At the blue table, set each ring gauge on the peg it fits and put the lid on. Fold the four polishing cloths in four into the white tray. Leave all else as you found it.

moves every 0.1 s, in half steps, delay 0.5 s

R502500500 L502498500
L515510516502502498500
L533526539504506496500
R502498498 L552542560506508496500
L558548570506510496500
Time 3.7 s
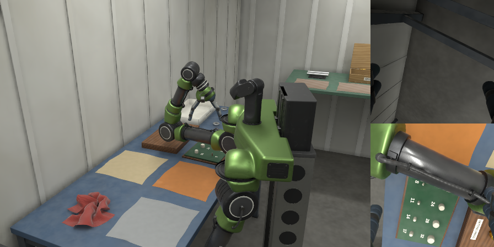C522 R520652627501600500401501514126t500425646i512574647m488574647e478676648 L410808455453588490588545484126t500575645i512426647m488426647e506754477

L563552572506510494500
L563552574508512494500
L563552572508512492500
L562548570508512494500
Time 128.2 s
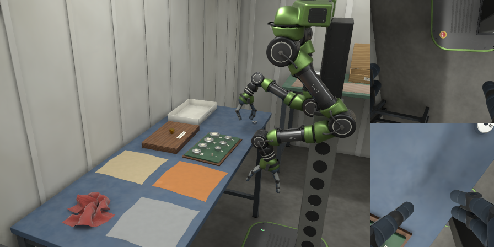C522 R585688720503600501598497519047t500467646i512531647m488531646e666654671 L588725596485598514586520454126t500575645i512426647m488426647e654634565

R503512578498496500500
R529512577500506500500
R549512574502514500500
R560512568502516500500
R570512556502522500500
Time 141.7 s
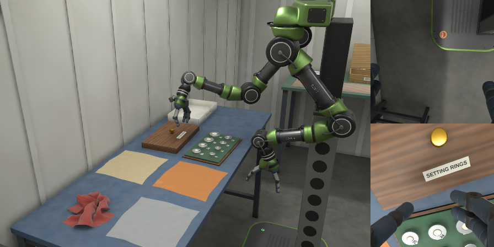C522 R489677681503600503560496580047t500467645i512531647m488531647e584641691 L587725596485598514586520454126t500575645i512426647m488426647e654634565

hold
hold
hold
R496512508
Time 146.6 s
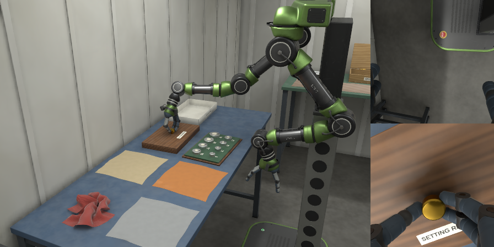C522 R476696696503600503564496576019t500481644i512517646m488518646e572631699 L587725596485598514586520454126t500575645i512426647m488426647e654634565

R504464500
R504454500
R502450500
R502450500
R502450500
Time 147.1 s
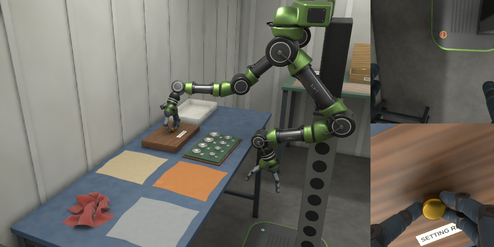C522 R476694696502600503565496576019t500481644i512518646m488518646e572631699 L587725596485598514586520454126t500575645i512426647m488426647e654634565

R502452500
R502464500
hold
hold
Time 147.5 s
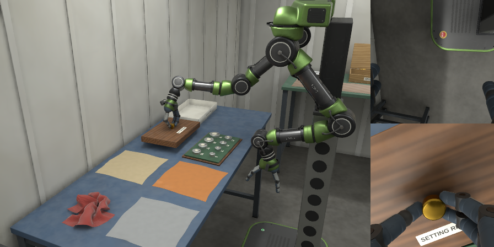C522 R476688696502600503564496576019t500482644i512518646m488518646e573631699 L587725596485598514586520454126t500575645i512426647m488426647e654634565

hold
hold
hold
R504496500
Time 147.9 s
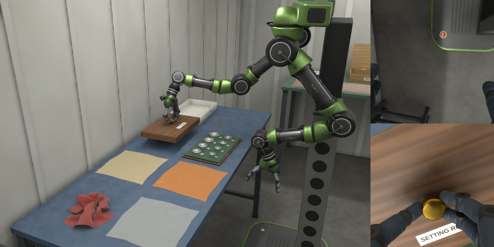C522 R476681696502600503564496576019t500482644i512518646m488518646e572631699 L587725596485598514586520454126t500575645i512426647m488426647e654634565

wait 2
R526496487
R549496474
R567496464500502500500
R571494462
R571494462500504500500t500521491i500481492
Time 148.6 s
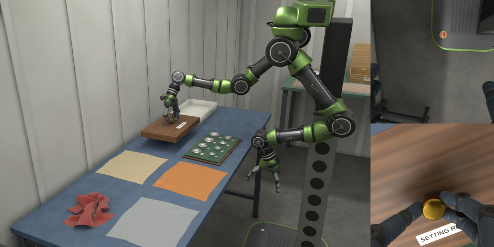C522 R476681696502600503564496576019t500482644i512518646m488518646e572631699 L587725596485598514586520454126t500575645i512426647m488426647e654634565

R571496462
R569496462502502498500
R569496462502502498500
R569496462
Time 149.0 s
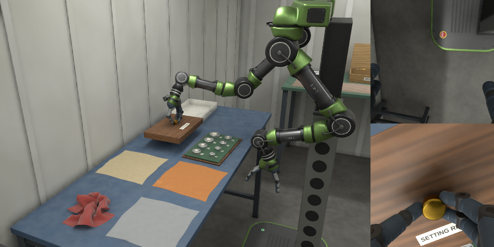C522 R482681693502600503565496576019t500482644i512518646m488518646e578637697 L587725596485598514586520454126t500575645i512426647m488426647e654634565

R569496462
R571494462500502498500
R571494462500504498500
R569496462
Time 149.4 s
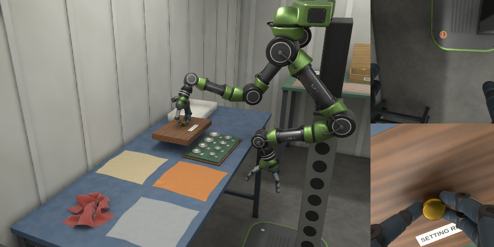C522 R494681686502600503566496575019t500482644i512518646m488518646e589645694 L587725596485598514586520454126t500575645i512426647m488426647e654634565

R569496462502504500500
R569496462
R571496462
R571496462500502498500
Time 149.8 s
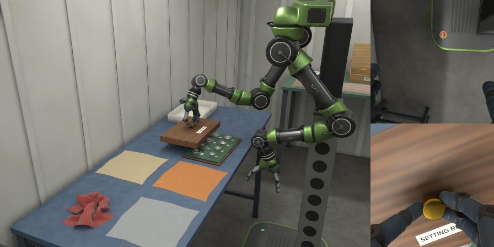C522 R506681679503600504567495574019t500482644i512518646m488518646e598650691 L587725596485598514586520454126t500575645i512426647m488426647e654634565

R569498464
R561500468500502498500
R551504472
R535512481
